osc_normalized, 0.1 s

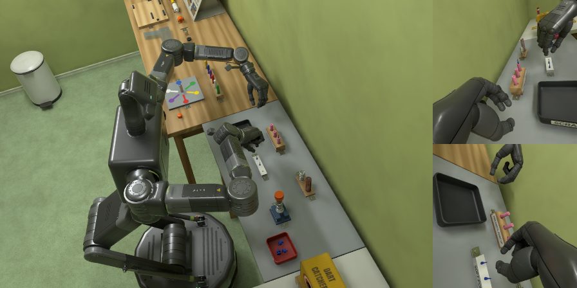R 421 115 87, 27 -10 -96, 57 82 8, 5, tips 15 33 124, 15 61 126, 6 44 74, -10 40 66, -21 39 59. L 452 368 78, -11 -41 -91, -72 66 -22, 20, tips 15 -30 124, 24 -65 126, 6 -64 125, -10 -40 66, -21 -39 60. Base. Camera 416 -1013 1466, -8 64 -76, 99 -3 -14

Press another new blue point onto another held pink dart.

[0.035, -0.052, -0.043, 0.000, 0.000, 0.000, 0.90, 0.000, 0.000, 0.000, 0.000, 0.000, 0.000, 0.000, 0.000, 0.000, 0.000, 0.000, 0.000, 0.000, 0.000, 0.000, 0.000, -0.002, 0.000, 0.000, 0.000, 0.000, 0.58, 0.000, 0.000, 0.000, 0.000, 0.000, 0.000, 0.000, 0.000, 0.000, 0.000, 0.000, 0.000, 0.000, 0.000, 0.000, 0.000, 0.000, 0.000]
